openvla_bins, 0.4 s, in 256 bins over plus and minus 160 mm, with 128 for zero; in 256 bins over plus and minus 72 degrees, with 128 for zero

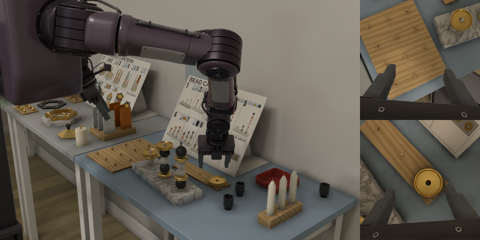R 110 143 1419, -2 68 73, 100 0 2, 73. L -266 -25 1569, 44 82 37, 16 33 -93, 70. Base. Camera 709, 0 -94 -34

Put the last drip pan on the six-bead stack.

140 141 132 128 128 128 169 128 128 128 128 128 128 163 128 128 128
